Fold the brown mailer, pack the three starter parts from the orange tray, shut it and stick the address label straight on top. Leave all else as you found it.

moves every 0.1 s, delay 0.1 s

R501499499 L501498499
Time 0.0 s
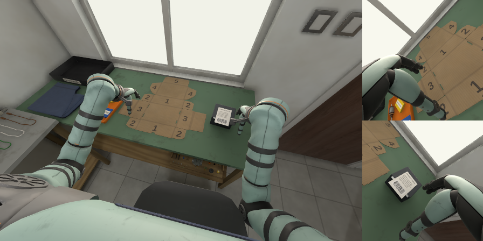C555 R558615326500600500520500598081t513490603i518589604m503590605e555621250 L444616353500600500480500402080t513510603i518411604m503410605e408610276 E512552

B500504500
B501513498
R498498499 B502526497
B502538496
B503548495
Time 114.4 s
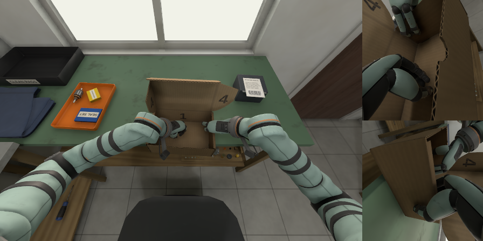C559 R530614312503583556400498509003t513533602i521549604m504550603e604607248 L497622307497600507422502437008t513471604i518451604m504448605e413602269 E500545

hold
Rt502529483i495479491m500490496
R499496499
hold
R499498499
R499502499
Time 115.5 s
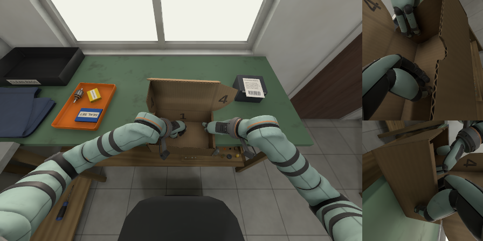C558 R530616313503583556400497509003t509533602i518548605m503550604e603608246 L497623307497600507422502437008t512470603i517450605m504448605e413603270 E500545

R499516500t508530483i498479489
R499519501499500499500
R499521502
R499519502
R500516502
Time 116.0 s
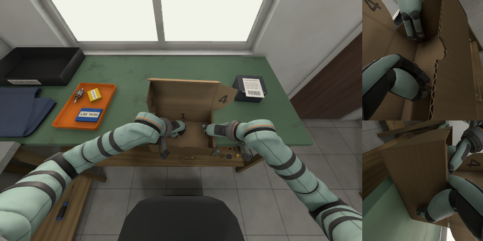C558 R529619313503582557400497509003t505532602i517547604m503548603e602610244 L497623308497600508422502437008t512470603i517450605m504448605e413603271 E500545

hold
hold
hold
hold
Rt508522491i500487494m500495498
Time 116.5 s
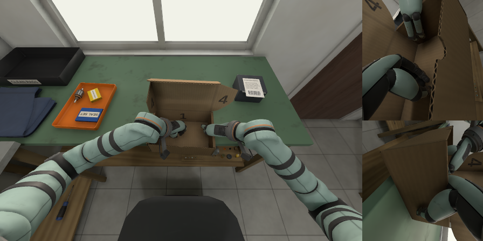C558 R530619313503583556401497510003t505532602i517547604m503548603e602610244 L497623308497600508422502437008t512470603i517450605m504448605e413603270 E500545

Rt502505499i500497499m500499500
Rt500499500i500501500m500501500
Rt501499500i499502500m500502500
Rt501500499m500502500
hold
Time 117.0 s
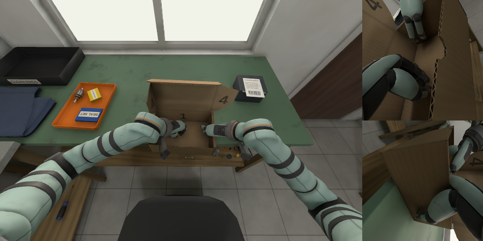C558 R529620312503584554400497509008t503528603i517548604m503550603e602609245 L497623307497600508422502437008t512470603i517450605m504448605e413603270 E500545

R502511503t502502499m500499500
R502513503m500498500
R502514503
Rt503503500
Rt503504500
hold
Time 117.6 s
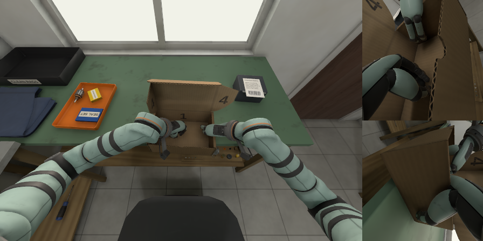C558 R529621312503585553400498509009t504527602i517549604m503548603e602609246 L497623308497600508422503437008t512470603i517449605m504448605e413603270 E500545

Rt503505499
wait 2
R502500503t504500499i500504500m500504500
R502486502503498500500t507497501i500506501m500506501
R501472498499498502500t509496501i500506501m500506501e506490514
R500463491493498503500t507496502i501501501m500501502
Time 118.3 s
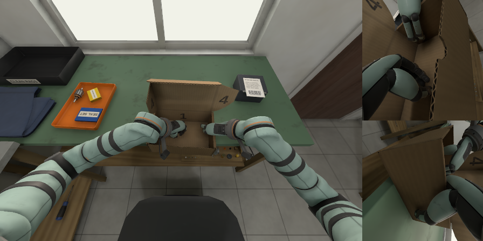C559 R529616312503585553400498508013t509527603i517553604m503552603e604606249 L497622307497600507422502437009t513471604i518451605m504448605e413602270 E500545

R499460487489498504500t503504500i500497500m500500501
R501462488487498505500t500500501i501499500m500500501
R509473491488497509500t499505499i500497499m500499499e515481506
R518483494490496513500t501514495i500491497m501495498e515494485
R522488495492495514500t500502500i500499500m500499500e514499476
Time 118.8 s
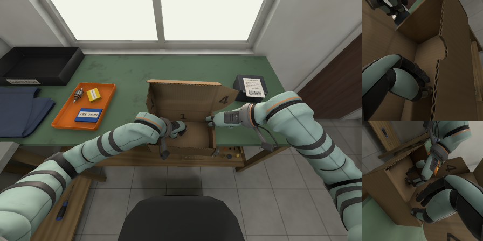C559 R532598306490593535401487505012t513527604i518552604m503553604e612595255 L497622307497600507422502437008t513471604i518450605m504448605e413602269 E500545

R523490497492495514500t500508498i500496499m500498500
R524493501493496515500t499492503i500505502m500502502
R525496504494498516500m500501501
R525497506494498516500
R526497507494497516500
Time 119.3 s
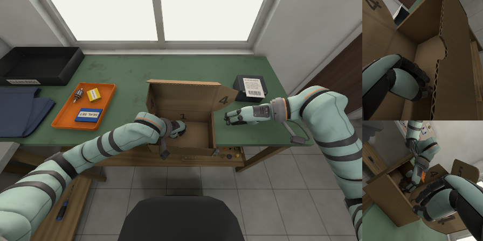C559 R545594306460590521409459501010t513529604i518551605m503552605e617596243 L497623307497600507422502437008t513471604i518450605m504448605e413602270 E500545

R526498507494497515500
R524498509494498515500
R517497522494499515500
R509497536493500515500
R504498544492500515500
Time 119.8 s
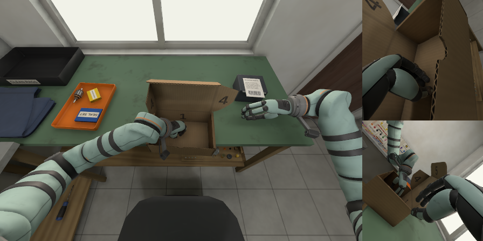C559 R556593312437577510423436503013t513527604i518552605m503552605e615598243 L497623307496600507422502437008t512471604i517450605m504448605e413602270 E500545

R501498544492500513500
R499498527495500507500
R499498508499501502500
hold
hold
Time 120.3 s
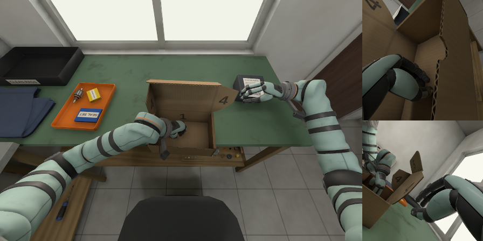C559 R557592328423564502437423511013t513527604i518552605m503552605e609597257 L497623307496600507422502437009t513471604i518451605m504448605e413602269 E500545

hold
hold
R498500500
hold
hold
hold
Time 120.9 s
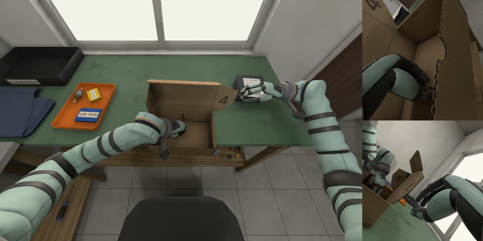C559 R556592328423564503437424511013t513527604i518552605m503552605e609597257 L497623307497600507422502437009t513471604i517451605m504448605e413602269 E500545

R486498502501500500500
R472497505502500500500
R467496506503500499500
R470496504503500499500 L498505499
R485498492502500500500
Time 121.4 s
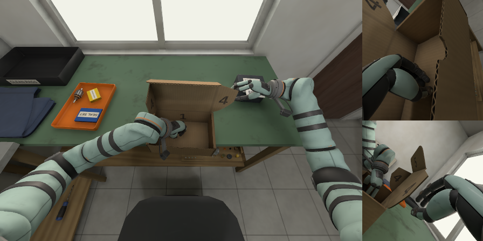C559 R544591330424565505436424508013t513527604i518552605m503552605e603600261 L497623307497600507422502437008t513471604i518450605m504448605e413602269 E500545

R500498480502500500500
R504498474504500500500
R501499473506500500500e502511477
R497501474505500500500e499512478
R492502475503500500500
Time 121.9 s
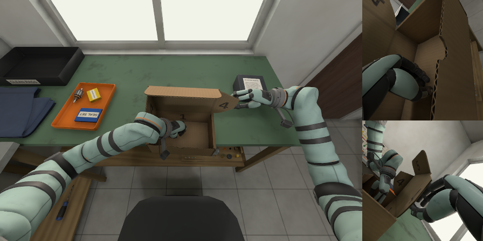C559 R544591318424564510436423503013t513527604i517552605m503552605e605605249 L497623307497600507422502437008t513471604i518450605m504448605e413602269 E500545

R487502477500499500500
R482501480497499500500
R478499486496499500500
R475498492i501502501
R474496499502500500500i501503501
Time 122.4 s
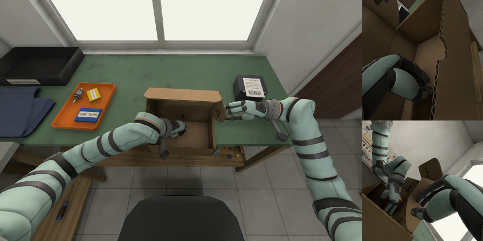C559 R534592309424564508436424505012t513527604i517550605m503552605e603608244 L497623307497600507422502437009t513471604i518451605m504448605e413602270 E500545

R474495505506500500500
R476494511508500500500i500501500
R479494516509500499500i500499500m500503501
R482496519508500499500
R485498521507500500500m500504501
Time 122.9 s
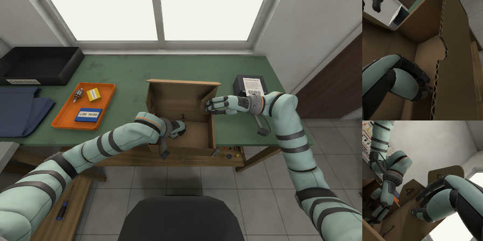C559 R522589316424563517435424494012t513527604i518552606m503550604e595610252 L497623307497600507422502437008t513471604i518451605m504448605e413602270 E500545

R488500523505500500500
R491501523503501499500
R495500514m500503501
R498500504
R499500500500500500500m500502502
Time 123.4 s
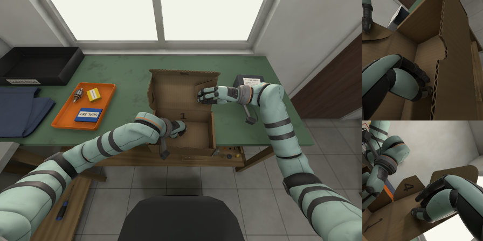C559 R518590324424562520435425490013t513527604i518552606m504553605e590609259 L497623307497600507422502437008t513471604i518450605m504448605e413602270 E500545

R501499498
R506498485498500500500
R513497471495500500500e514505476
R521500467491500501500m499499499
R526503471488500501500m499498499
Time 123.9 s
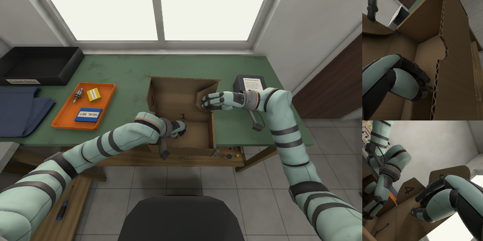C559 R523589316424563517435424494014t513527604i518552606m504555607e594610254 L497623307497600507422502437008t513470604i518450605m504448605e413602269 E500545

R532505482489500501500
R533505491493499501500m500498499
R521503496496499500500
hold
hold
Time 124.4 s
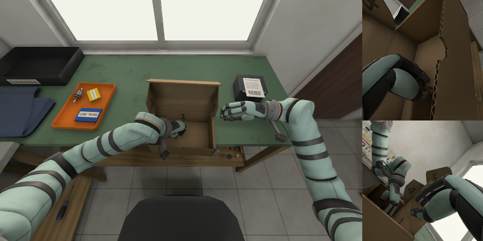C559 R537592309424564508436423504013t513527604i518552606m503552605e604608243 L497623307497600507422502437008t513471604i518450605m504448605e413602270 E500545

hold
hold
hold
R513499487499506496500 L499501501502494498500
R528498475497512491500 L501497503505487495500
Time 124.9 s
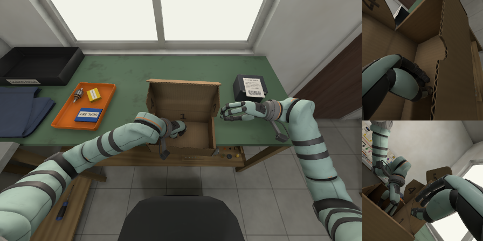C559 R539592307426566510434425508013t513527604i518552606m503552605e607607239 L497622307498600508424503435010t513472604i518450605m504448605e413603268 E500545

R534497473496514490500 L504496504506485494500
R537496478496513491500 L506495506506485494500t500501500i500499500
R541495488496512491500e518482470 L507495507506485494500
R545494496496512491500 L506496509506485495500
R547493499496512492500 L504497513504489497500
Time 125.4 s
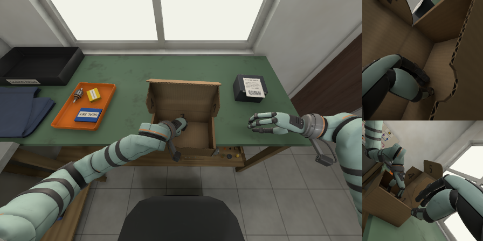C559 R559591299442578521427438528013t513527604i518552606m503552605e617600221 L500621311504598518445517418012t513473604i518448605m504448605e418609264 E500545

R548492500496512492500 L502498515502495498500
R549492501496512492500 L501498517501498499500
R548492501496512492500 L499498519
R548492501496512492500 L499498520
R545493501496511492500 L499499520
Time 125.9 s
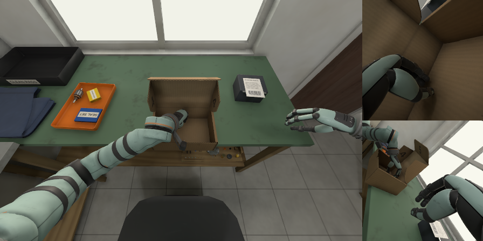C559 R587587299459588526428452549013t513527604i518552606m503552605e625587212 L501620321505598521452520415013t513474604i518448605m504448605e423609266 E500545

R528495501497507495500 L499499519
R509497500499503498500 L499499519
L499499520e500491512
L499497516e500491511
L500489499
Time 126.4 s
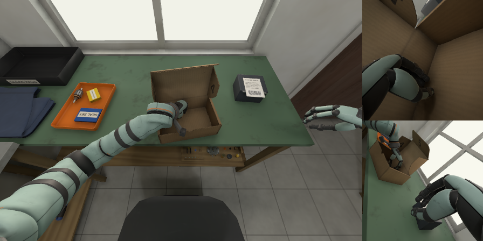C559 R597586300467591526430458557013t513527604i518552606m503552605e628581209 L501620332505598521452520415013t513474604i518448605m504448605e423605272 E500545

L500480482
L498476479496496501500
L495474484491492502500
L494473488488490502500
L493472490486488503500e530496511
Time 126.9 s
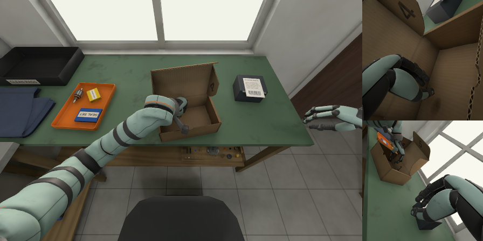C559 R597586300467591527430458557013t513527604i518552606m503552605e628582209 L500609325502599512459512410013t513474604i518448605m504448605e427605273 E500545

L489474489485488503500e527492512
L484475485486487503500e509484518
L476479478488486503500e471463530
L465485474490486502500e439441534
L455490476491487502500e431438521
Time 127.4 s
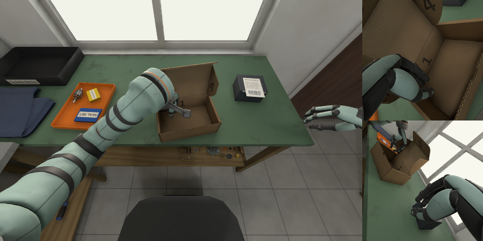C559 R597586300467591526430458557013t513527604i518552606m503552605e627581209 L488597313498599487484486402013t513474604i518448605m504448605e422589286 E500545

L451493483492490502500e438449503
L449495492495495501500e444468486
L446497499
L445499503
L449499504e467509465
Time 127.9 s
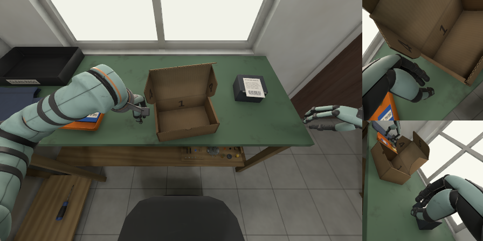C559 R597586300467591527430458557013t513527604i518552606m503552605e628582209 L461595310499598479493479402013t513474604i518448605m504448605e393576276 E500545

L468499501e482507478
hold
R501499499 L499499500
hold
hold
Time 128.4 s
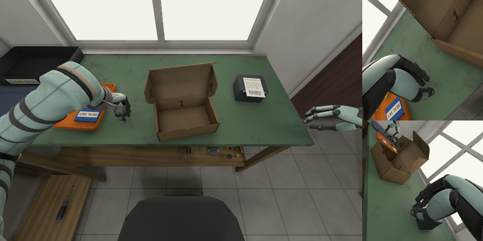C559 R597586300467591526430458557013t513527604i518552606m503552605e628581209 L453595310498598479493479402013t513474604i518448605m504448605e388577270 E500545

hold
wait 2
R500498499 L499499499
hold
R499498498
L499498498
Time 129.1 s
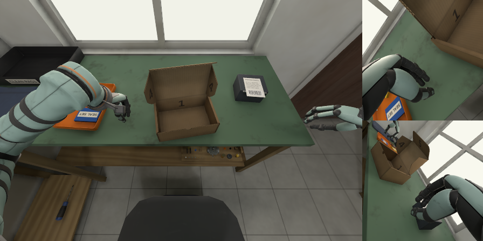C559 R597586300467591526430458557013t513527604i518552606m503552605e628581209 L452595310498598479493479402013t513474604i518448605m504448605e388577270 E500545

R499498499
L492498504504499500500t500506500i500494500m500494500
L480498512510499499500t500512500i500488500m500488500
L472499516514499498500t500516500i500483500m500484500e499532471
L469499517515498499500t500518500i500482500m500482500e503535469
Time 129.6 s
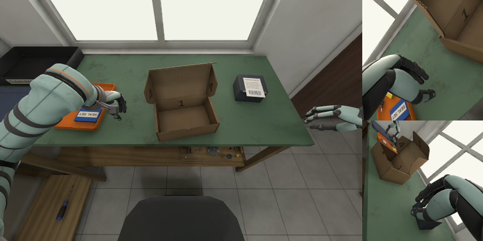C559 R597586299467591526430458557013t513527604i518552606m503552605e628581209 L447595314500599489494489401027t513480604i518441605m504441605e387581266 E500545

L475499513512498500500t500519500i500482500m500482500e504526477
L488499506t500518500i500482500m500481500
L497499501502500501500t500517499i500485499m500483500
Li500490498
hold
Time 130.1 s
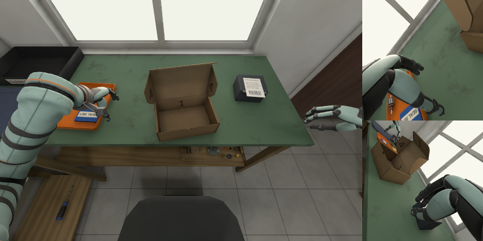C559 R597586300467591526430458557013t513527604i518552606m503552605e628581209 L439595319500600502495502400080t513509604i518413605m504412606e388591257 E500545

hold
Li500499500 B501504500
B504515500
B508530500
B511542501
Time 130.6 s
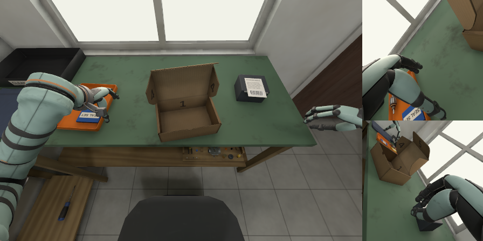C558 R596587300466590527430457557013t513527604i518552606m503552605e625581210 L438594319499600503495503400080t513510603i518410604m504410606e385591257 E500545

B513550501
B515554501
B514553501
B512547501
B510537501
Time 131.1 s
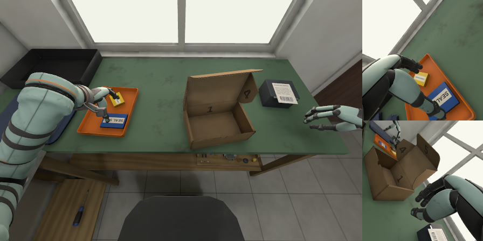C559 R597586299467591526429458557013t513527604i518552606m503552605e629581208 L439595319500600502495502400080t513510603i518411604m504410606e389591256 E500545

B507524500
B503510500
hold
hold
hold
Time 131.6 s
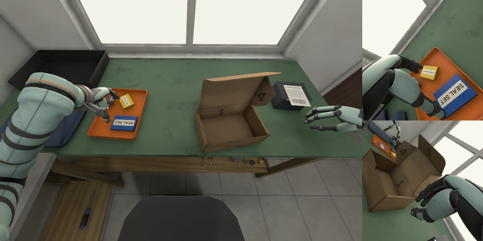C559 R597586299467591527430457557013t513527604i518552606m503552605e627581209 L439594319499600503495503400080t513510603i518411604m504410606e387591257 E500545

hold
hold
hold
hold
hold
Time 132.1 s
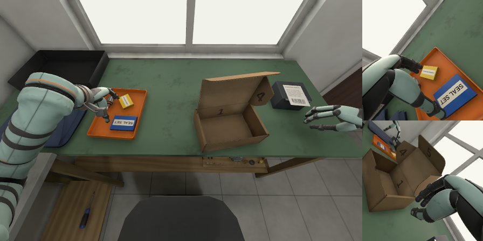C559 R597586300467591526430458557013t513527604i518552606m503552605e628581209 L439595319500600502495502400080t513510603i518411604m504410606e388591257 E500545

L500516500
L499535500
L499541500
L499539500
L500532500e510518481
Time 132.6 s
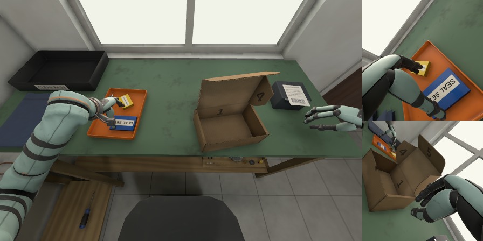C559 R597586300467591526430458557013t513527604i518552606m503552605e628581209 L439612320500600502495502400080t513510603i518411604m504410606e392602247 E500545

L500524500
L500518499
L499513499
L499506499
L500501499
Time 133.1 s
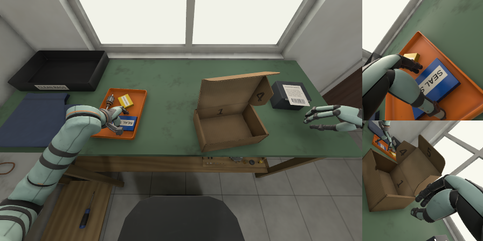C559 R597586300467591526430458557013t513527604i518552606m503552605e628581209 L439621320500600502495502400080t513510603i518411604m504410606e394605242 E500545

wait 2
Lt500493501i500503501m500503500
Lt500491501i500505501m500505500
hold
Lt500494500i500506500m500504500
Lt500495500i500505500m500504500
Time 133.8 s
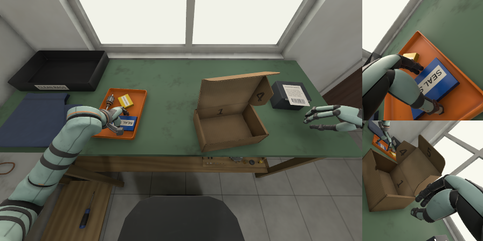C559 R597586300467591526430458557013t513527604i518552606m503552605e628581209 L439622320500600502495502400075t513502604i518415605m504414605e394606242 E500545

Lt500494500i500505500m500504500
Lt500497500m500504500
Lt500499500i500501500m500505500
Lt500497500i500502500m500499500
Lt500492501i500504501m499500500
Lt500487500i500507501m500501500
Lm500503500
